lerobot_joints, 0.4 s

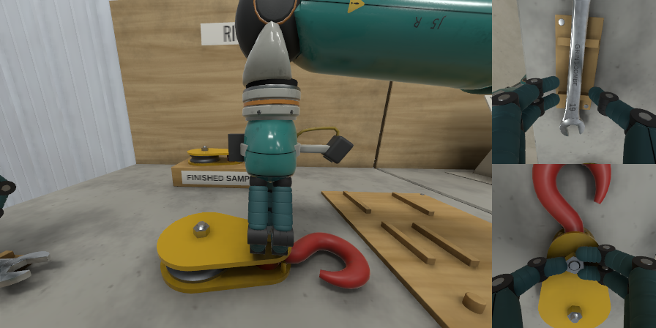R joints 85 33 -64 106 -97 98 89, 385 -9 30, -1 -1 -100, -100 3 1, 9, tips 0 -15 129, 12 10 130, -12 10 130. L joints 64 99 -59 128 -84 78 46, 335 356 45, 0 0 -100, 100 1 0, 34, tips 0 26 145, 12 -25 147, -12 -25 146. Torso joints 477. Base. Head 4 14. Camera 201 6 174, 97 7 -24, 7 -100 0
{"right_j1.pos": 85.1, "right_j2.pos": 33.0, "right_j3.pos": -64.5, "right_j4.pos": 105.5, "right_j5.pos": -96.9, "right_j6.pos": 97.6, "right_j7.pos": 89.4, "right_grip.pos": 7, "right_thumb_x.pos": 0.0, "right_thumb_y.pos": -15.3, "right_thumb_z.pos": 128.9, "right_index_x.pos": 11.5, "right_index_y.pos": 10.1, "right_index_z.pos": 130.3, "right_middle_x.pos": -11.5, "right_middle_y.pos": 10.5, "right_middle_z.pos": 130.3, "left_j1.pos": 64.3, "left_j2.pos": 99.4, "left_j3.pos": -58.5, "left_j4.pos": 127.9, "left_j5.pos": -83.6, "left_j6.pos": 77.9, "left_j7.pos": 46.5, "left_grip.pos": 27, "left_thumb_x.pos": 0.0, "left_thumb_y.pos": 26.2, "left_thumb_z.pos": 145.0, "left_index_x.pos": 11.5, "left_index_y.pos": -25.1, "left_index_z.pos": 146.8, "left_middle_x.pos": -11.5, "left_middle_y.pos": -24.8, "left_middle_z.pos": 146.3, "t1.pos": 477.5, "forward.pos": 0.0, "left.pos": 0.0, "turn_left.pos": 0.0, "pan.pos": 3.9, "tilt.pos": 14.0}

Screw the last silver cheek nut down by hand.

{"right_j1.pos": 83.2, "right_j2.pos": 32.1, "right_j3.pos": -62.3, "right_j4.pos": 105.6, "right_j5.pos": -98.5, "right_j6.pos": 99.4, "right_j7.pos": 144.0, "right_grip.pos": 0, "right_thumb_x.pos": 0.0, "right_thumb_y.pos": -13.4, "right_thumb_z.pos": 127.9, "right_index_x.pos": 11.5, "right_index_y.pos": 8.1, "right_index_z.pos": 129.3, "right_middle_x.pos": -11.5, "right_middle_y.pos": 8.4, "right_middle_z.pos": 129.3, "left_j1.pos": 64.3, "left_j2.pos": 99.4, "left_j3.pos": -58.5, "left_j4.pos": 127.8, "left_j5.pos": -83.6, "left_j6.pos": 77.8, "left_j7.pos": 46.4, "left_grip.pos": 27, "left_thumb_x.pos": 0.0, "left_thumb_y.pos": 26.5, "left_thumb_z.pos": 145.1, "left_index_x.pos": 11.5, "left_index_y.pos": -25.1, "left_index_z.pos": 146.1, "left_middle_x.pos": -11.5, "left_middle_y.pos": -25.2, "left_middle_z.pos": 146.4, "t1.pos": 477.6, "forward.pos": 0.0, "left.pos": 0.1, "turn_left.pos": 0.0, "pan.pos": 3.8, "tilt.pos": 14.0}
